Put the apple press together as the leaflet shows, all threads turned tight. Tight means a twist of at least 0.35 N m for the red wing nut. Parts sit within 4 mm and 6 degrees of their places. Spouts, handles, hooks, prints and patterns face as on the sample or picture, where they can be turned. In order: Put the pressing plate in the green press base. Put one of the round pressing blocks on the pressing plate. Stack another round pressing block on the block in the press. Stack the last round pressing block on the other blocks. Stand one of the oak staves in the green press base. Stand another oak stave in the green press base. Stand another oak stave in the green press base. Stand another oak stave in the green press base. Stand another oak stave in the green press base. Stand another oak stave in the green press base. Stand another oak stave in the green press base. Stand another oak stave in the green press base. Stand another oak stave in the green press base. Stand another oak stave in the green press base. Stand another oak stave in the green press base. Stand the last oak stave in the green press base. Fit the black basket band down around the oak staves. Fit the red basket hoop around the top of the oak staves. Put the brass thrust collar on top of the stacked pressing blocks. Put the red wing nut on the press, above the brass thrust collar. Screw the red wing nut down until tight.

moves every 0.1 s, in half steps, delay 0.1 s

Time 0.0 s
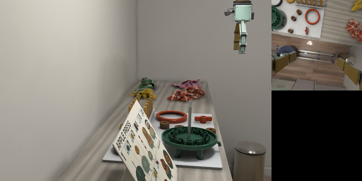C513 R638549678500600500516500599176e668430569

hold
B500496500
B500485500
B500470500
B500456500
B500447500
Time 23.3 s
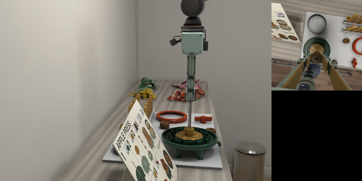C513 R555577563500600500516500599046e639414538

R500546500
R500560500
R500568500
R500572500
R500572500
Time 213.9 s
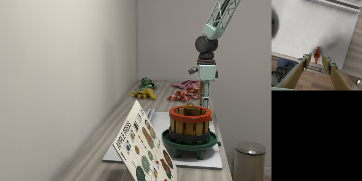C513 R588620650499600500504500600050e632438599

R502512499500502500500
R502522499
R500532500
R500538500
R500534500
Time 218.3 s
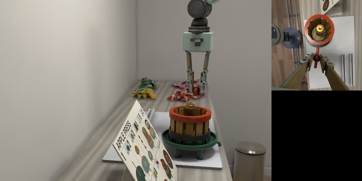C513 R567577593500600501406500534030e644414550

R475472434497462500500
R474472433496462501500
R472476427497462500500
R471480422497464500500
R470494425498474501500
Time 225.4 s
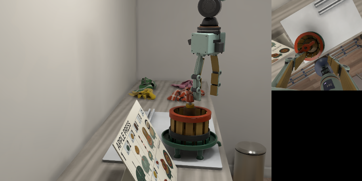C513 R569577564500600501573499568104e650410536

R443502520498496501500
R453502535498496501500
R461502547
R476502555500496503500
R494500561
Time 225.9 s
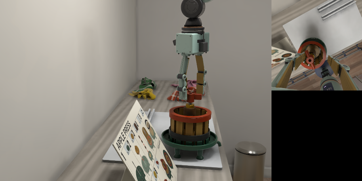C513 R557578571501600500571499570104e639414541

R517500557500496503500
R539500546
R553500525503498503500
R558500503504496502500
R555502482
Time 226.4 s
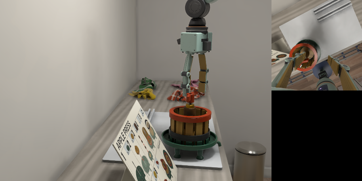C513 R564578582499600499569501572104e642414546

R546500468503496497500
R533500456
R522500449500496497500
R504502444
R483502443499496498500
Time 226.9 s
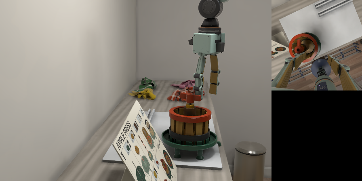C513 R574578572499600501567500575104e651410540

R460500456499496498500
R444502477497496500500
R439502502497496500500
R443502520
R450500534498496501500
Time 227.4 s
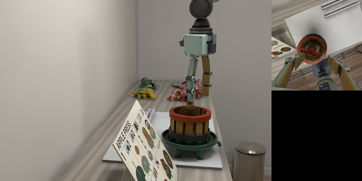C513 R562578566501600501564499577104e644412538

R461502544
R475502553500498503500
R491502560500498503500
R514500556500496503500
R536500545
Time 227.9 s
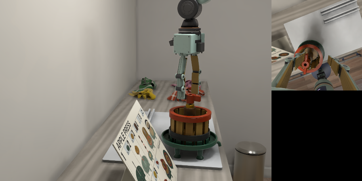C513 R555579578501600499562500579104e637416544

R555500524504498502500
R558500503503496500500
R555500484503496500500
R548500473502496499500
R537500458502496499500
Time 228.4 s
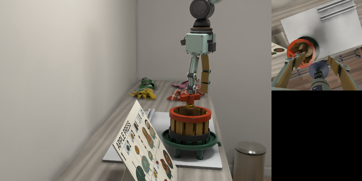C513 R568579581499600500560501580104e645413545

R525502450
R504502444500496497500
R483502443
R458502457499496498500
R445500476497496500500
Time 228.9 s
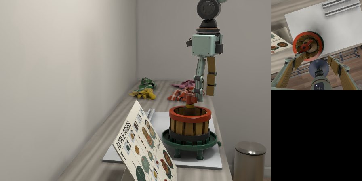C513 R570579568500600501557499582104e649410539

R439500499497496500500
R442502515497496500500
R451502532
R457502542498498501500
R473502552500496503500
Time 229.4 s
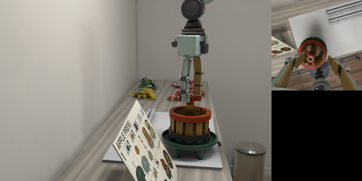C513 R556579570501600500555499584104e638414540

R488502560
R517500557500498503500
R537500547501498502500
R553500525501496502500
R556500504503496500500
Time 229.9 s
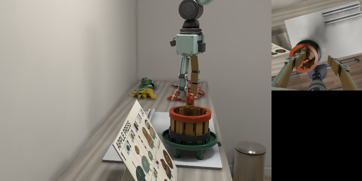C513 R558580583500600499552501585104e637416547

R555500487503496500500
R549500474
R538500465502496499500
R527500461
R514502464
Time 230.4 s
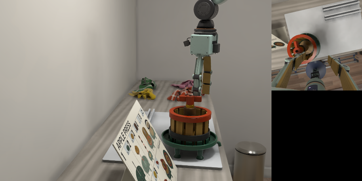C513 R570580578499600500549500587104e647412544

R508500472
R501488489499498498500
R498474501499498498460
R495462504499500498460
R488460495499500498460
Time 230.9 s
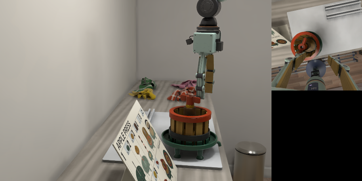C513 R572576574500600501548500587104e650410540

R468472478499500498460
R453486466500500500465
R462498474
R485500489
hold
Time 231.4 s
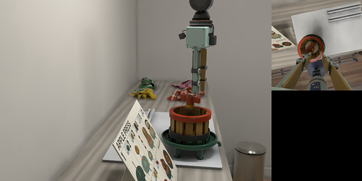C513 R564571569501600501549499587052e649410538

R500502500
hold
hold
hold
R473500481
